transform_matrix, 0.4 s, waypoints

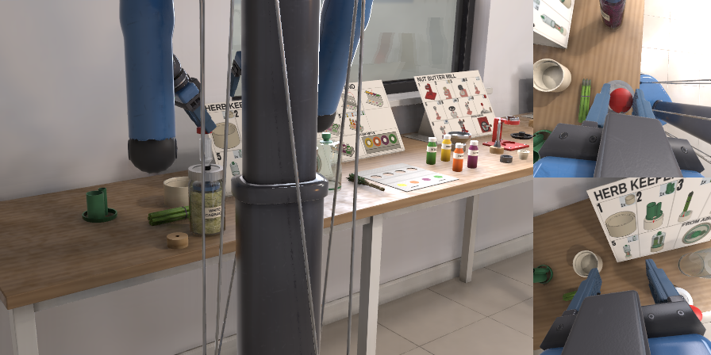R 570 -83 332, 51 14 -85, 25 -97 0, 72. L 336 67 282, 16 -55 -82, -96 -27 0, 37. Base. Camera -1244 309 597, 93 -24 -27, -24 -97 0
right matrix: 0.821 0.255 0.511 0.570 0.216 -0.967 0.136 -0.083 0.529 -0.001 -0.849 0.332; gripper: 0.072
left matrix: 0.226 -0.961 0.157 0.336 -0.791 -0.275 -0.547 0.067 0.569 0.000 -0.822 0.282; gripper: 0.037
base: 0.000 0.000 0.000

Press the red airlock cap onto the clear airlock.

right matrix: 0.821 0.255 0.511 0.571 0.216 -0.967 0.136 -0.083 0.529 -0.001 -0.849 0.332
left matrix: 0.221 -0.963 0.154 0.334 -0.789 -0.269 -0.552 0.066 0.573 0.001 -0.819 0.280; gripper: 0.000
